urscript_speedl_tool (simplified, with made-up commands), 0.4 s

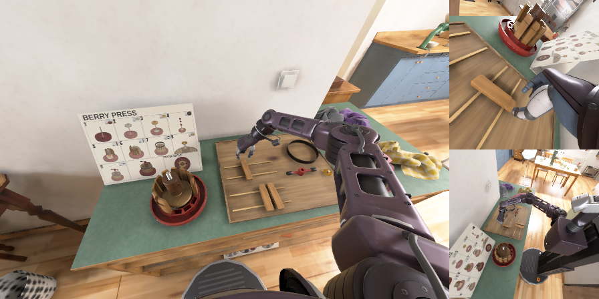R 86 516 431, 0 100 -1, -98 0 -20, 22, tips 12 15 104, 12 64 106, 6 36 62, -9 34 55, -19 34 49. Base. Camera 1383, 0 74 68, 100 0 0

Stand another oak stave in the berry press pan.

speedl(in_tool([-0.004, -0.004, 0.002, 0.00, 0.00, -0.01]), a=5)
rq_move(184)
set_thumb([0.000, 0.000, 0.000])
set_index([0.000, 0.000, 0.000])
set_middle([0.000, 0.000, 0.000])
set_ring([0.000, 0.000, 0.000])
set_little([0.000, 0.000, 0.000])
set_base([0.000, 0.000, 0.000])
